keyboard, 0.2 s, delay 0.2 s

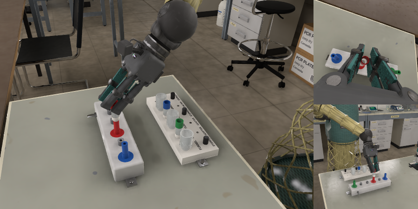R -100 354 525, -63 75 -21, -33 -1 94, 18. Camera 497, 0 57 82, 100 -1 0

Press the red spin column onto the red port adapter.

> f1 w1 z15
